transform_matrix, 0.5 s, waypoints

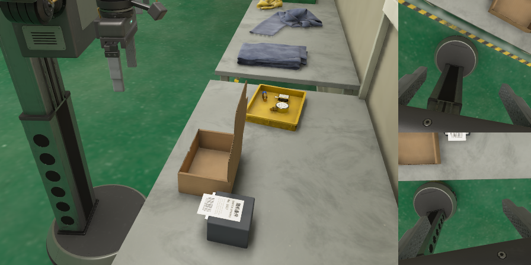R 350 -472 455, 1 0 -100, 0 -100 0, 110. L 308 -34 487, 1 0 -100, 0 -100 0, 110. Base. Camera 535 -1118 750, -4 82 -57, 100 5 0
right matrix: 1.000 0.000 0.007 0.350 0.000 -1.000 0.000 -0.472 0.007 0.000 -1.000 0.455; gripper: 0.110
left matrix: 1.000 0.001 0.006 0.308 0.001 -1.000 0.000 -0.034 0.006 0.000 -1.000 0.487; gripper: 0.110
base: 0.000 0.000 0.000

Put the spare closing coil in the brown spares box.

right matrix: 1.000 0.000 0.000 0.355 0.000 -1.000 0.000 -0.472 0.000 0.000 -1.000 0.454
left matrix: 1.000 0.002 -0.001 0.314 0.002 -1.000 0.000 -0.034 -0.001 0.000 -1.000 0.486
base: -0.001 0.000 -0.117
